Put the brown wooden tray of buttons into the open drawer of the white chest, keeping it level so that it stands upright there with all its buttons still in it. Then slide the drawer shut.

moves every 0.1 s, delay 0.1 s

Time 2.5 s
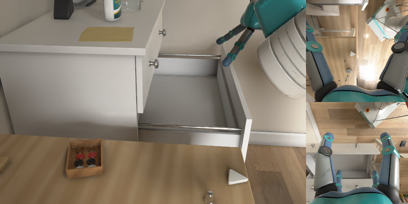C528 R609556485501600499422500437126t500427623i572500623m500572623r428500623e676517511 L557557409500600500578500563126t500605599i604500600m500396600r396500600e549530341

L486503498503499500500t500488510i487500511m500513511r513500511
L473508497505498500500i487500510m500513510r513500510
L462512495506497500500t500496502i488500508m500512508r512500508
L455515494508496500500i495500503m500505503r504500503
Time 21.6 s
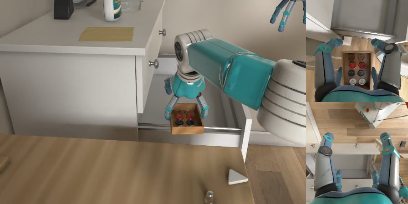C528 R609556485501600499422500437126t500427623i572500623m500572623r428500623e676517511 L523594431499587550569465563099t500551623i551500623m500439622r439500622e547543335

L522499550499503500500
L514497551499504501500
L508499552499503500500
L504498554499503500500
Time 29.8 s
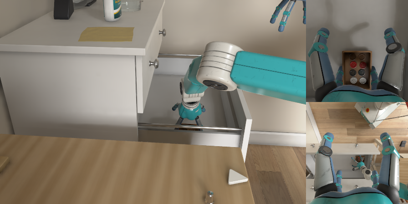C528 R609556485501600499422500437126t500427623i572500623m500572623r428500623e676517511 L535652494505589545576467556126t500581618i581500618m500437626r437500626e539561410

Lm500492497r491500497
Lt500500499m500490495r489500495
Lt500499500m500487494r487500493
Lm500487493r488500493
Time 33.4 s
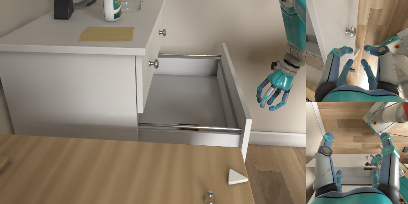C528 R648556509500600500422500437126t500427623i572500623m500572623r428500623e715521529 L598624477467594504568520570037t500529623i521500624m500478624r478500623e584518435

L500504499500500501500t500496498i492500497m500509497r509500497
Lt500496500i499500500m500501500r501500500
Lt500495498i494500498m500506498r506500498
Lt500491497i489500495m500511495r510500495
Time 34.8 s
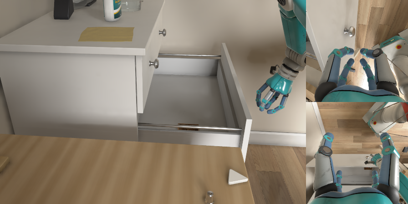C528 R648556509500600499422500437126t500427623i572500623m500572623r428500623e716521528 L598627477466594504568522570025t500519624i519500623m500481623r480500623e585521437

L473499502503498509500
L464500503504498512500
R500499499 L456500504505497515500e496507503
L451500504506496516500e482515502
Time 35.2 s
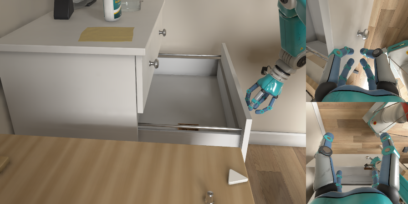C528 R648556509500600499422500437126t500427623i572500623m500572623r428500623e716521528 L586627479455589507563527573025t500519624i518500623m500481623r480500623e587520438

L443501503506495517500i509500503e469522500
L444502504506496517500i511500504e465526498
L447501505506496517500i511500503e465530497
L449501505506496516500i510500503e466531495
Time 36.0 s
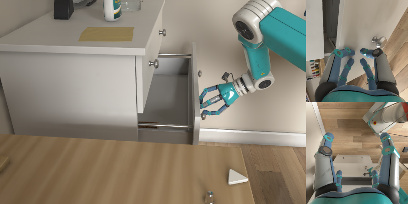C528 R648556509500600499422500437126t500427623i572500623m500572623r428500623e715521528 L543629484418556513539538584025t500519624i516500621m500481623r480500623e563542435

L447500505506496517500e488528497
L448500504505496516500i513500504e494525500
L450500505504498512500e490526496
L454498505503499508500i512500504e488522492
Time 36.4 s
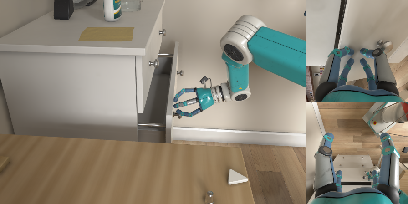C528 R648556509500600500422500437126t500427623i572500623m500572623r428500623e716521528 L521630486407534511525539589025t500519624i519500622m500481623r480500623e557554434

L463498503502499505500e491516493
L472498502501499503500
L479498502i506500502
L484498501501500501500i503500501
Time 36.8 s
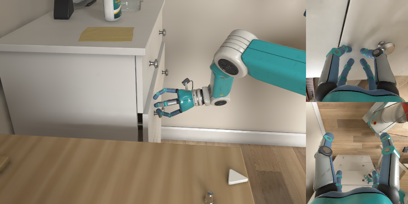C528 R648556509500600499422500437126t500427623i572500623m500572623r428500623e716521528 L505630487404526510520539590025t500519624i526500625m500481623r480500623e554562432

L488498501i496500499
L486500500i497500500
L487502499i498500501
Li501500503
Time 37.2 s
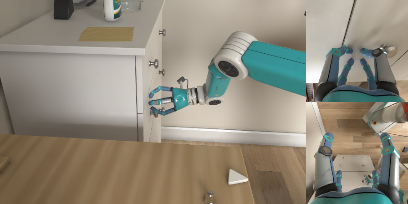C528 R648556509500600500422500437126t500427623i572500623m500572623r428500623e716521528 L501628489403524511520538590025t500519624i520500622m500481623r480500623e553563431

L491502497500499499500
L491502497m500498502
L494502497i506500505
L502500496i507500505
L514497495i507500505m500497502
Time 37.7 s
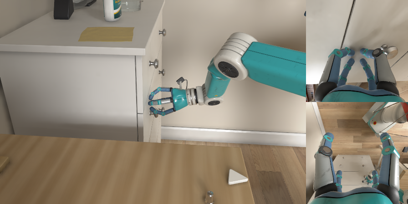C528 R648556509500600499422500437126t500427623i572500623m500572623r428500623e716521528 L501629489403523511520538590024t500519624i516500621m500482622r480500623e553563431

L531492495i506500503m500499500
L545488495t500505500i506500500m500495500r495500500
L548488495t500513500i511500498m500487499r487500500
L543490495t500521500i518500498m500479500r479500500
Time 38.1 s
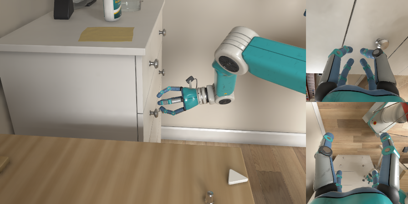C528 R648556509500600499422500437126t500427623i572500623m500572623r428500623e716521528 L512626487404524511520538590027t500520624i524500626m500479624r480500623e555558432

L533492496t500526500i524500498m500474500r474500500
L521494497t500527500i527500499m500472500r472500500
L510496499t500528499i529500499m500471499r471500499
Lt500527498i529500498m500471498r471500498
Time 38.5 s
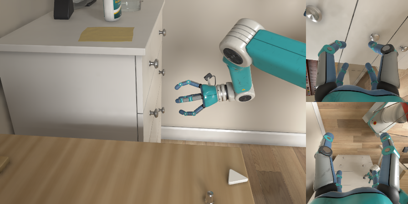C528 R648556509500600499422500437126t500427623i572500623m500572623r428500623e716521528 L526623485404525511520538590080t500548624i546500624m500454624r454500624e558555435

Lt500518498i521500497m500478497r478500497
L500499499t500510498i512500497
Lt500506498
Lt500504499
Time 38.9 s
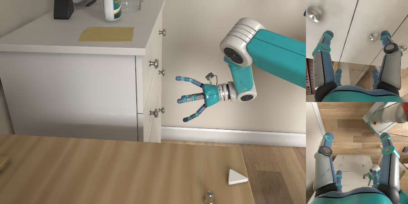C528 R648556509500600499422500437126t500427623i572500623m500572623r428500623e716521528 L527623485404525511520538590126t500574622i574500622m500426622r426500622e558555435

Lt500501500
Lt500499500
hold
hold
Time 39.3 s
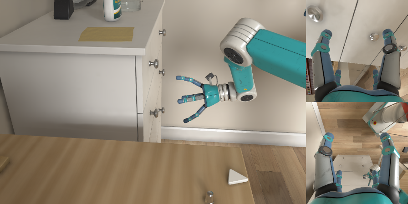C528 R648556509500600499422500437126t500427623i572500623m500572623r428500623e716521528 L527623485404525511520538590126t500576621i575500621m500424621r424500621e558555435

hold
hold
hold
hold
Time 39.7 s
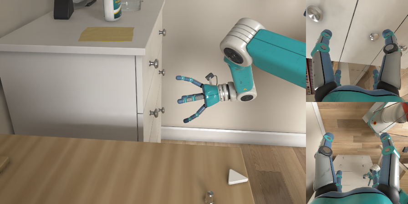C528 R648556509500600499422500437126t500427623i572500623m500572623r428500623e716521528 L527623485404525511520538590126t500576621i575500621m500424621r424500621e558555435

hold
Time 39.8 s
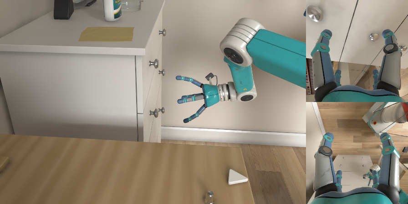C528 R648556509500600499422500437126t500427623i572500623m500572623r428500623e716521528 L527623485404525511520538590126t500576621i575500621m500424621r424500621e558555435

hold
hold
hold
hold
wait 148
done
